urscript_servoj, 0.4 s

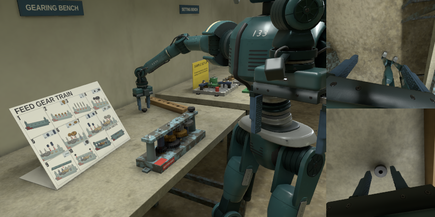R joints 89 96 -126 60 -69 59 -142, 217 -726 31, 0 0 -100, -98 -18 0, 48. L joints -11 118 13 114 -65 80 -141, 369 381 290, 0 0 -100, 19 -98 0, 110. Torso joints 484. Base. Camera 746 684 492, -40 -87 -30, -90 44 -6
servoj([1.5539, 1.6693, -2.1957, 1.0428, -1.2098, 1.0292, -2.4786]) # right
rq_move(144) # right
servoj([-0.1930, 2.0580, 0.2307, 1.9852, -1.1261, 1.3972, -2.4665]) # left
rq_move(0) # left
set_torso([0.484])
set_base([0.000, 0.000, 0.0000])

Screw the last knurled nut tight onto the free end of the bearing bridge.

servoj([1.5347, 1.6447, -2.2332, 1.0221, -1.1559, 0.9916, -2.4993]) # right
set_base([0.000, 0.000, -0.0003])
